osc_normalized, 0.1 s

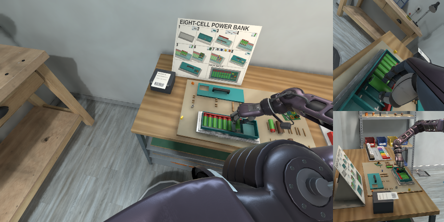R 229 -447 76, 3 4 -100, 64 77 5, 13, tips 13 26 104, 21 51 106, 5 52 105, -9 35 47, -18 35 43. Base. Camera 112 -36 612, 49 -25 -84, -46 -89 0

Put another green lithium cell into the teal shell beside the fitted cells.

[-0.002, 0.000, -0.002, 0.000, 0.000, 0.000, 0.99, 0.000, 0.000, 0.000, 0.000, 0.000, 0.000, 0.000, 0.000, 0.000, -0.002, 0.008, -0.006, 0.000, 0.000, 0.000, 0.000, 0.000, 0.000]
